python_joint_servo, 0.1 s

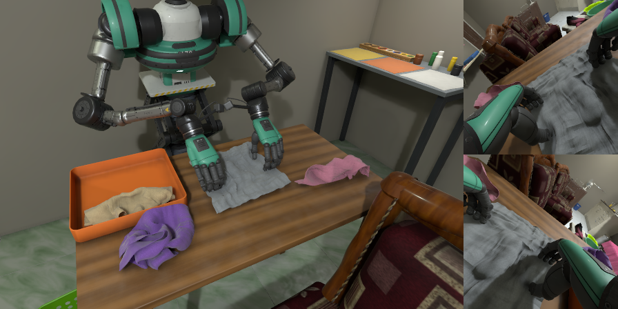R joints 40 31 -44 108 19 -76 47, 544 -87 16, 2 8 -100, 100 5 2, 54, tips 15 12 124, 21 81 126, 4 81 125, -13 82 122, -28 84 110. L joints 45 34 -51 110 20 -78 59, 533 86 15, 1 -9 -100, -100 -4 -1, 53, tips 15 -13 124, 21 -81 125, 4 -81 125, -13 -82 122, -28 -84 109. Torso joints 199. Base. Camera 1140 -333 541, -73 38 -56, 46 89 1
right.servo_j([0.704, 0.533, -0.771, 1.877, 0.333, -1.329, 0.826])
right.gripper.move(0.054)
right.move_thumb(0.015, 0.012, 0.124)
right.move_index(0.021, 0.081, 0.126)
right.move_middle(0.004, 0.081, 0.125)
right.move_ring(-0.013, 0.082, 0.122)
right.move_little(-0.028, 0.084, 0.110)
left.servo_j([0.784, 0.597, -0.898, 1.913, 0.342, -1.364, 1.023])
left.gripper.move(0.053)
left.move_thumb(0.015, -0.013, 0.124)
left.move_index(0.021, -0.081, 0.125)
left.move_middle(0.004, -0.081, 0.125)
left.move_ring(-0.013, -0.082, 0.122)
left.move_little(-0.028, -0.084, 0.109)
torso.move(0.199)
base.move(0.000, 0.000, 0.000)

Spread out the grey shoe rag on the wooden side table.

right.servo_j([0.703, 0.531, -0.772, 1.872, 0.331, -1.325, 0.826])
right.gripper.move(0.053)
right.move_thumb(0.015, 0.013, 0.124)
right.move_index(0.021, 0.080, 0.126)
right.move_ring(-0.013, 0.081, 0.122)
left.servo_j([0.782, 0.595, -0.900, 1.906, 0.341, -1.359, 1.022])
left.move_index(0.021, -0.080, 0.125)
left.move_ring(-0.013, -0.081, 0.122)
left.move_little(-0.027, -0.083, 0.109)
